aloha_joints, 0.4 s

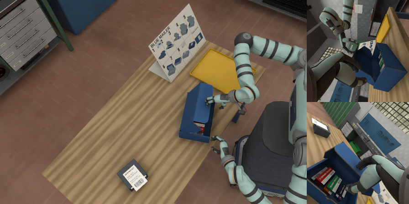R joints 105 34 -76 119 90 -122 147, 465 29 228, 25 1 -97, 97 0 25, 56, tips 13 6 104, 17 73 105, 3 76 105. L joints 6 56 4 131 105 -46 -50, 438 209 170, 65 -34 -68, -8 85 -51, 26, tips 12 -20 104, 18 -59 105, 3 -58 105. Torso joints 216. Base. Camera 497 679 1423, 20 -45 -87, -96 -25 -10
[0.096, 0.970, 0.067, 2.278, 1.830, -0.803, -0.880, 0.32, 0.012, -0.020, 0.104, 0.018, -0.059, 0.105, 0.003, -0.058, 0.105, 1.827, 0.602, -1.331, 2.078, 1.577, -2.126, 2.559, 0.70, 0.013, 0.006, 0.104, 0.017, 0.073, 0.105, 0.003, 0.076, 0.105, 0.216, 0.000, 0.000, 0.000]

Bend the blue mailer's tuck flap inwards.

[0.098, 0.970, 0.066, 2.277, 1.830, -0.803, -0.880, 0.32, 0.012, -0.019, 0.104, 0.017, -0.058, 0.105, 0.003, -0.058, 0.105, 1.756, 0.563, -1.428, 2.096, 1.384, -2.150, 2.640, 0.64, 0.013, 0.006, 0.104, 0.018, 0.070, 0.105, 0.003, 0.069, 0.105, 0.216, 0.000, 0.000, 0.000]
